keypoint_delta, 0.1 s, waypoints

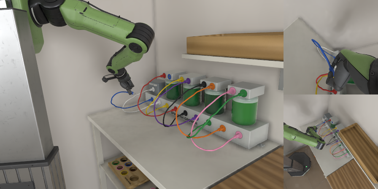R -77 328 1142, 46 89 2, -12 3 99, 3, tips 18 34 106, 18 59 108, 6 46 62, -10 44 55. Base. Camera 508, -2 28 96, 100 6 0

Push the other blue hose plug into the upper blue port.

R500501501500499504501498495t501512493i502489493m500499500r500500500 B516500467
